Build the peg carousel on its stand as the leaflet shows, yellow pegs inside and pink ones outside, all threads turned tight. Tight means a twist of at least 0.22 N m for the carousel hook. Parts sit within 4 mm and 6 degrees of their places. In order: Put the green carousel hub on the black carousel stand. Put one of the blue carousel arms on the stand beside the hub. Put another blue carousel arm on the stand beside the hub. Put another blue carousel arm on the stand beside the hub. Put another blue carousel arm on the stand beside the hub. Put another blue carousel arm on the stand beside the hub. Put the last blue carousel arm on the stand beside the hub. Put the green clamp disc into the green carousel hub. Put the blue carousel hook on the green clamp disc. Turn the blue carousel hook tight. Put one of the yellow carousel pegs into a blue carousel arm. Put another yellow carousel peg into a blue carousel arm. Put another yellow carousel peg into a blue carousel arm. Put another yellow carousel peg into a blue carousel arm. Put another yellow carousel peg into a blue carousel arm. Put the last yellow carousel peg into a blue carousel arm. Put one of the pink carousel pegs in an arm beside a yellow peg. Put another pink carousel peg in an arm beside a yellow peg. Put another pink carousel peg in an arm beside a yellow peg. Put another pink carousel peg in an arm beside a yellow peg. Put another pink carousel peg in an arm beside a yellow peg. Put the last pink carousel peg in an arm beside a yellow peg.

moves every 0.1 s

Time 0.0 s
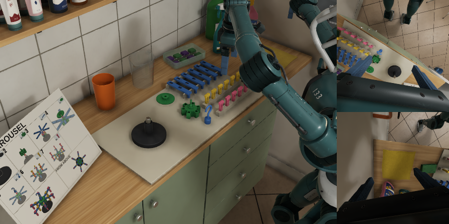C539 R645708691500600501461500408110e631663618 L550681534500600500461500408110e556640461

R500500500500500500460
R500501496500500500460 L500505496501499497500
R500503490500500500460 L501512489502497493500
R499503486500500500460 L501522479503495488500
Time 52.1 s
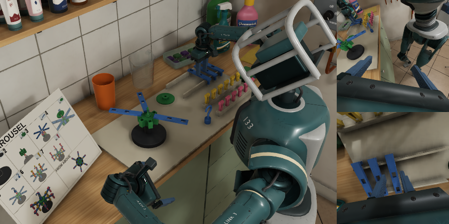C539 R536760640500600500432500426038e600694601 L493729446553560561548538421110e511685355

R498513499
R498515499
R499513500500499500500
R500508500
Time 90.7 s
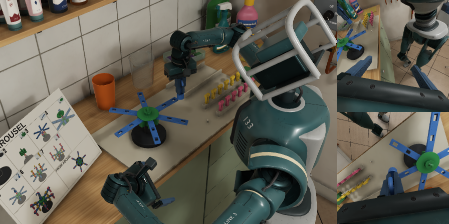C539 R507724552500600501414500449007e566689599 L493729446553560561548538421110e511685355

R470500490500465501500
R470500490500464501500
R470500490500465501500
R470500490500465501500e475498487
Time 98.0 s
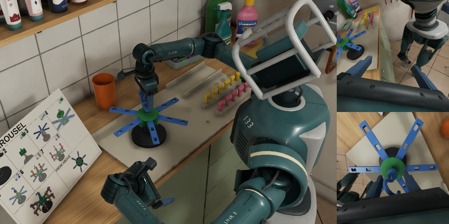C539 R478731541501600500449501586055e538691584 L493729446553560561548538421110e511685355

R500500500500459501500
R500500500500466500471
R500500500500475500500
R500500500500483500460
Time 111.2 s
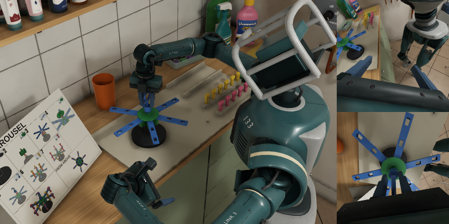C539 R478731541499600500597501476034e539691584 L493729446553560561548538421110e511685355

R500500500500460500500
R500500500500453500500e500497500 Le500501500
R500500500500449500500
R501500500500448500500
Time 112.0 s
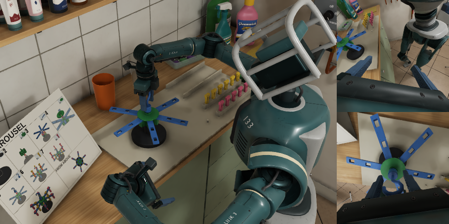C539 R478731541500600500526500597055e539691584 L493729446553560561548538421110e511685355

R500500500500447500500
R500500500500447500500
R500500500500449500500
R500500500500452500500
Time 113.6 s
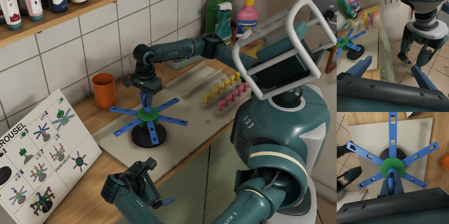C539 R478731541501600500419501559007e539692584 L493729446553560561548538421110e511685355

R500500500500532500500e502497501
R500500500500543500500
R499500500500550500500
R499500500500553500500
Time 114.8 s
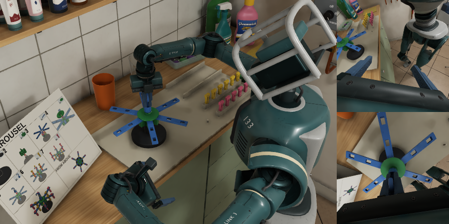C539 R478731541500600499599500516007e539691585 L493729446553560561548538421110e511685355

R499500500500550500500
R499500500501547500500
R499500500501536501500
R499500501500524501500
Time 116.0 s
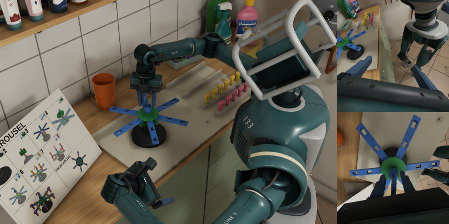C539 R478731541499600499600501491044e539692585 L493729446553560561548538421110e511685355

R500500500500453500500e499497499
R500500500500450500500
R501500500500447500500
R501500500500447500500
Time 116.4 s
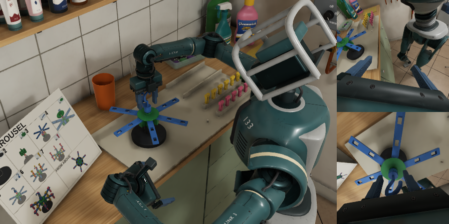C539 R478731541500600499577500564055e539691585 L493729446553560561548538421110e511686355

R500500500500447500500
R500500500500446500500
R500500500500446500500
R500500500500447500500
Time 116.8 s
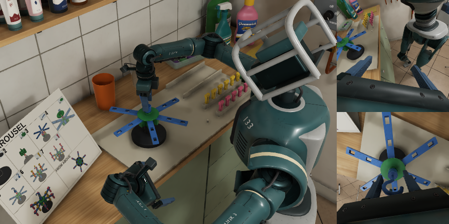C539 R478731541501600500506500600055e539692584 L493729446553560561548538421110e511686355

R500500500500447500500
R500500500500449500500
R500500500500451500500
R500500500500458500500
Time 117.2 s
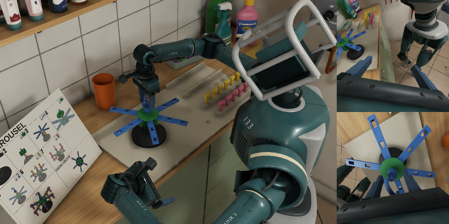C539 R478731541500600500435500576055e539692584 L493729446553560561548538421110e511686355

R500500500499467500471
R500500500499475500500
R500501500500484500460e499496499
R500500500500492500460
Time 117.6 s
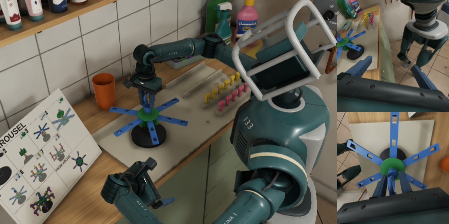C539 R478732541501600500414500551027e539692584 L493729446553560561548538421110e511686355

hold
hold
hold
hold
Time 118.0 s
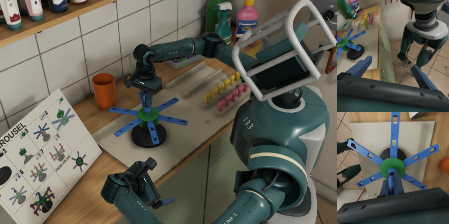C539 R478731541501600500413501550008e539691584 L493729446553560561548538421110e511686355

R500501500501502500500
R500501500501509500500
R500501501500519500500
R499501501500532500500
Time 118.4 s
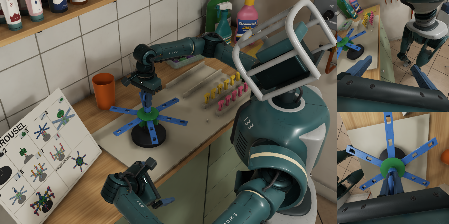C539 R478731541500600500426500568007e539691584 L493729446553560561548538421110e511686355

R499501500500544500500
R500501500500550500500
R500501500500553500500
R500501500500554500500
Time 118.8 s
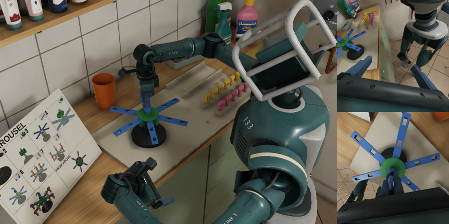C539 R478731541500600500494500600007e539691584 L493729446553560561548538421110e511686355

R499501500500555500500
R499501500500555500500
R499501500500554500500
R499501500500555500500
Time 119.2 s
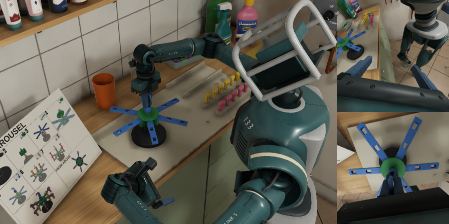C539 R478732541500600499571500571007e539692584 L493729446553560561548538421110e511686355

R499501500500555500500e500497500
R499501500500554501500
R499501500500554501500
R499501500500552500500
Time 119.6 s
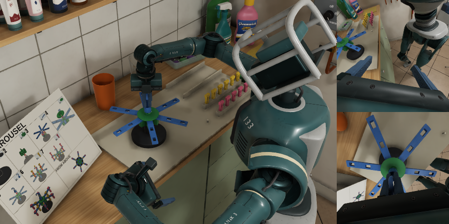C539 R478732541500600500600500496007e539691585 L493729446553560561548538421110e511686355

R499500500500546500500
R499500500500535501500
R499500500500523501500
R499500500500512500500
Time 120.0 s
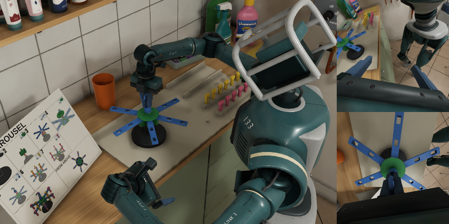C539 R478732541500600500588500453007e539691585 L493729446553560561548538421110e511686355

hold
hold
R499500500500493501540
R499500500500485501540
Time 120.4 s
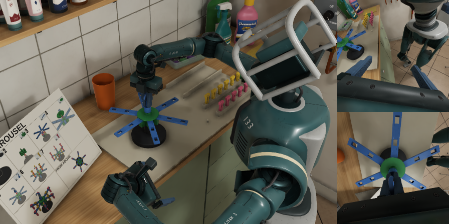C539 R478732541500600500590500457012e539691584 L493729446553560561548538421110e511686355

R499500500500477500540
R500501500500469500539
R500500500500460500500
R500500500500453500500
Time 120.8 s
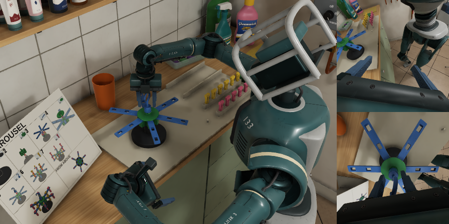C539 R478732541500600500600500508048e539691584 L493729446553560561548538421110e511686355

R500500500500449500500
R500500500500447500500
R500500500500446500500e500497500
R500500500499446500500
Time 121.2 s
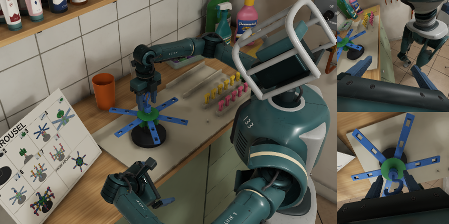C539 R478732541500600500571500571055e539691584 L493729446553560561548538421110e511685355

R501500500499446500500
R501501500500447500500
R500500500500447500500
R500500500500447500500
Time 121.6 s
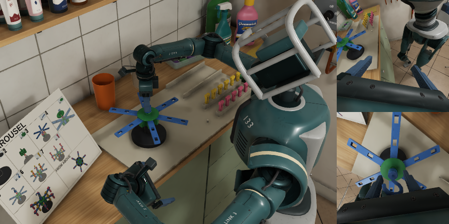C539 R478732541501600500485500599055e539691584 L493729446553560561548538421110e511685355

R500500500500449500500
R500499500500452500500
R500499500500459500500
R500500500500466500471
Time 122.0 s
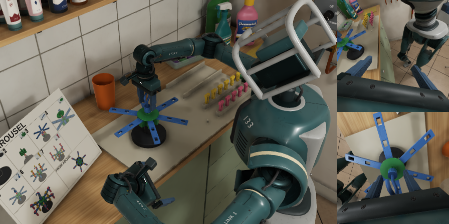C539 R478732541501600500426500568055e539692584 L493729446553560561548538421110e511685355

R500500500499475500500
R500500500499483500460
R500500500500492500460
R500500500500498500463
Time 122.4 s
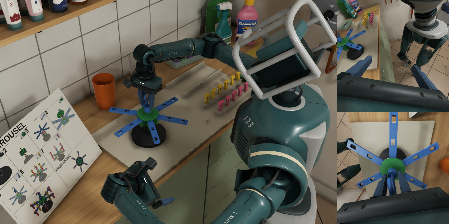C539 R478732541501600500413500550024e539692584 L493729446553560561548538421110e511685355

hold
hold
hold
hold
hold
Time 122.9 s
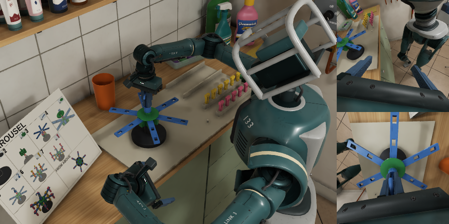C539 R478732541501600500413501550007e539692584 L493729446553560561548538421110e511685355

R500501500500502500500
R500501500501509500500
R500501500501519500500
R500501501500533500500
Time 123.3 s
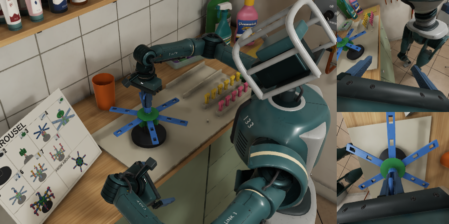C539 R478732541500600500422500562007e539692584 L493729446553560561548538421110e511685355

R499501501500543500500
R499501500500550500500e500497500 Le500501500
R500501500500553500500
R500501500500554500500
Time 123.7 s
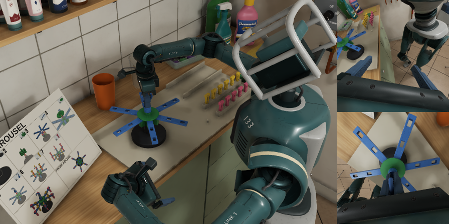C539 R478732541500600500484500599007e539691584 L493729446553560561548538421110e511685355

R499501500500554500500
R499501500500555500500
R499501500500554500500
R499501500500554500500
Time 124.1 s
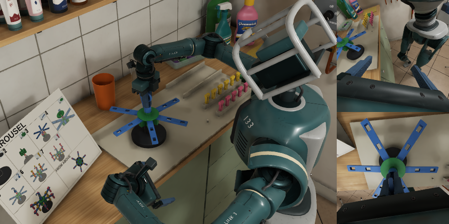C539 R478732541500600499563500578007e539692584 L493729446553560561548538421110e511685355

R499501500500554500500
R499501500500555501500
R499501500500554501500e502497501
R499500500500551500500
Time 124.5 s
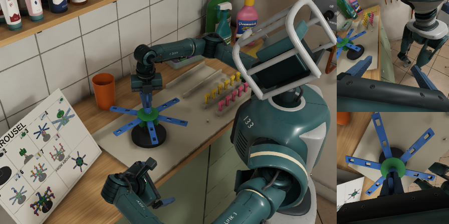C539 R478732541500600500600500506007e539691585 L493729446553560561548538421110e511685355

R499500500500546500500
R499500500500535500500
R499500500500524501500
R499500500500513501500
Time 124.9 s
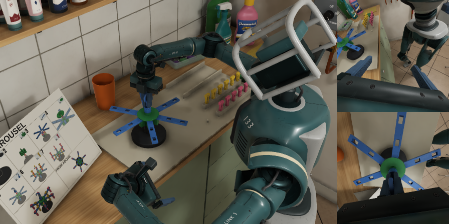C539 R478732541500600500588500453007e539691585 L493729446553560561548538421110e511685355

hold
hold
R499500500500493500540
R499500500500484500540
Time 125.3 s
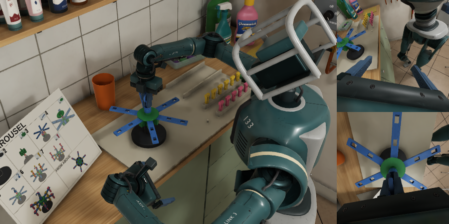C539 R478732541500600500588500453011e539691584 L493729446553560561548538421110e511685355

R499500500500476501540
R500500500500469501535
R501500500500460500500
R500500500500453500500
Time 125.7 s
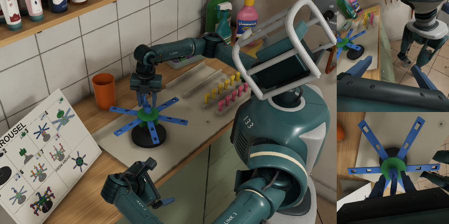C539 R478732541500600500600500499047e539691585 L493729446553560561548538421110e511685355

R500500500500449500500
R500500500500447500500
R500500500500447500500
R500500500500447500500
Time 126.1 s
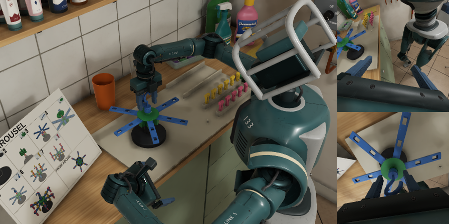C539 R478732541500600500570500571055e539692584 L493729446553560561548538421110e511685355

R500500500500446500500
R500500500500447500500
R500500500500447500500
R500500500500447500500e501496500
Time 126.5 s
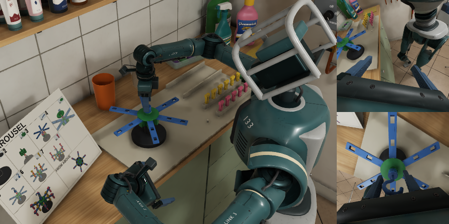C539 R478732541500600500495500600055e539692584 L493729446553560561548538421110e511685355

R500500500500449500500
R500500500500452500500
R500500500500459500500
R500500500500467500471
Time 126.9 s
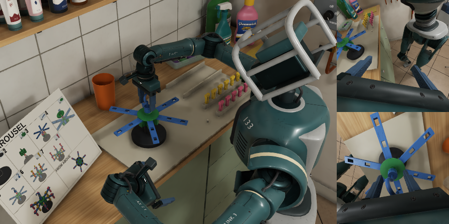C539 R478732541500600500430500572055e539691584 L493729446553560561548538421110e511686355

R500500500500476500500
R500500500500483500460
R500500500500491499460
R500500500500498499467
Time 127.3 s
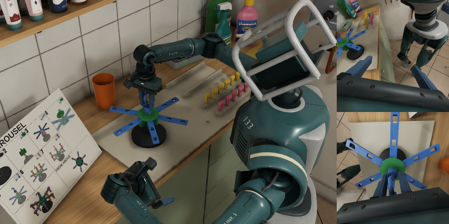C539 R478732541501600501413500550024e539692584 L493729446553560561548538421110e511686355

hold
hold
hold
R500500501500501501500
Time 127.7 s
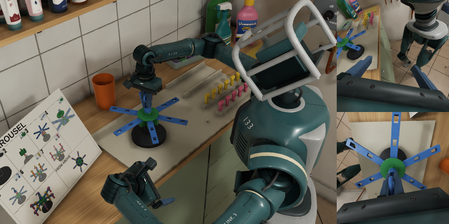C539 R478732541501600500413501550007e539691584 L493729446553560561548538421110e511686355

R500500501500505501500
R499500500500511500500
R499500500500519500500
R500500500500525500500
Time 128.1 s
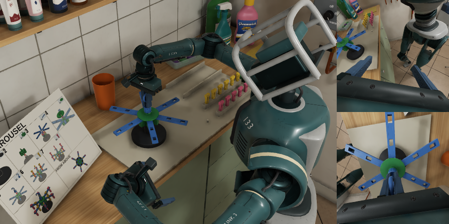C539 R478732541501600500423501564007e539692584 L493729446553560561548538421110e511686355

R500500500500529500500
R500500500500531500500
R500500500500531501500
R500500500500531501500
